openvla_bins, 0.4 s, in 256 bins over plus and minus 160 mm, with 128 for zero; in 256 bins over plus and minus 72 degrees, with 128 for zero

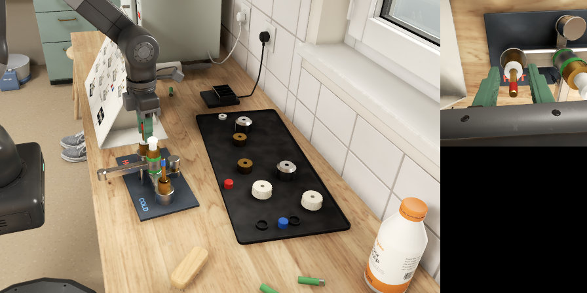R -186 -34 1055, -4 83 56, 45 51 -73, 35. Base. Camera 670, 4 -83 -56

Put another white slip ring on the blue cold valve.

187 117 138 129 107 114 82 128 128 128
